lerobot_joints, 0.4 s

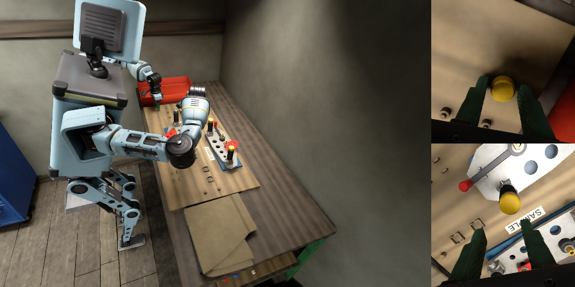R joints 114 40 -80 107 -84 101 -91, 462 -178 202, 0 0 -100, 36 93 0, 42. L joints 94 76 -89 130 -104 80 -117, 349 334 31, 0 0 -100, -13 99 0, 37. Torso joints 452. Base. Camera 187 -996 903, 32 67 -67, 93 -36 9
{"right_j1.pos": 114.5, "right_j2.pos": 40.5, "right_j3.pos": -80.1, "right_j4.pos": 107.4, "right_j5.pos": -83.8, "right_j6.pos": 100.7, "right_j7.pos": -91.2, "right_grip.pos": 38, "left_j1.pos": 93.8, "left_j2.pos": 75.7, "left_j3.pos": -89.4, "left_j4.pos": 130.4, "left_j5.pos": -103.9, "left_j6.pos": 80.4, "left_j7.pos": -116.8, "left_grip.pos": 33, "t1.pos": 451.9, "forward.pos": 0.0, "left.pos": 0.0, "turn_left.pos": 0.0}

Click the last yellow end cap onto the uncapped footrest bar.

{"right_j1.pos": 114.5, "right_j2.pos": 40.5, "right_j3.pos": -80.1, "right_j4.pos": 107.4, "right_j5.pos": -83.8, "right_j6.pos": 100.7, "right_j7.pos": -91.2, "right_grip.pos": 38, "left_j1.pos": 95.6, "left_j2.pos": 75.8, "left_j3.pos": -90.0, "left_j4.pos": 130.8, "left_j5.pos": -103.0, "left_j6.pos": 81.1, "left_j7.pos": -116.6, "left_grip.pos": 0, "t1.pos": 451.7, "forward.pos": 0.0, "left.pos": -0.1, "turn_left.pos": 0.0}
